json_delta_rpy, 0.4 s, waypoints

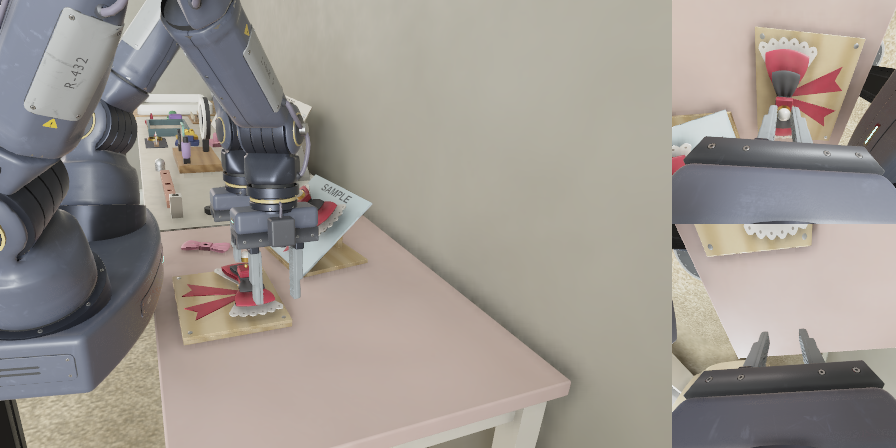R 360 -147 133, 3 -14 -99, 98 19 0, 42. L 321 60 98, 0 0 -100, -98 -18 0, 19. Base. Camera 310 -743 467, 20 91 -36, 98 -19 5

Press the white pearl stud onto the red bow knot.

{"right": {"position": {"x": 0.2, "y": 0.0, "z": -0.1}, "rotation": {"roll": -0.1, "pitch": 0.0, "yaw": 0.0}}, "left": {"position": {"x": 0.2, "y": 1.3, "z": -1.7}, "grip": 0.00}, "base": {"forward": 0.2, "left": 0.1, "turn_left": 0.0}}
